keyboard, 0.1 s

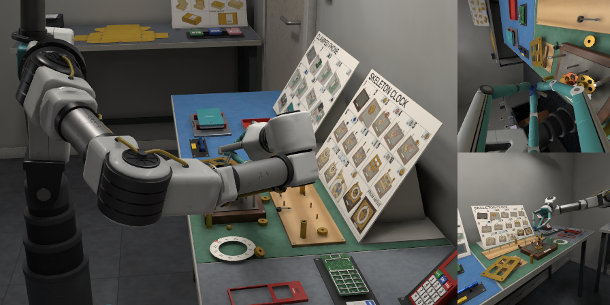R 5 546 1319, -39 47 80, -36 72 -60, 10, tips 0 -13 200, 9 5 199, -9 5 199. Camera 683, 0 38 92, 100 1 0

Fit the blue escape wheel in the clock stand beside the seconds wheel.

> s2 i5 q2 l4 x10
